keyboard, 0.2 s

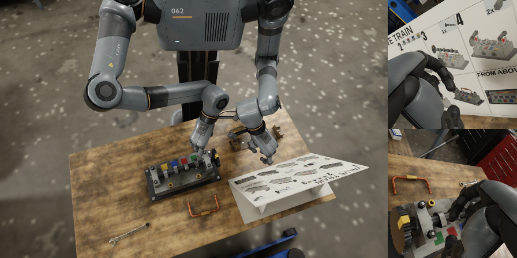R 31 834 322, 0 100 0, -51 0 -86, 12, tips 17 27 107, 26 67 109, 6 43 75, -13 40 66. L 244 825 282, 1 100 -3, -76 2 65, 11, tips 17 -27 108, 26 -65 109, 6 -44 75, -13 -40 67. Base. Camera 1819, 0 90 43, 100 0 0

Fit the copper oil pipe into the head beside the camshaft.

R> z7 thumb 0 -8 8 index 1 9 9
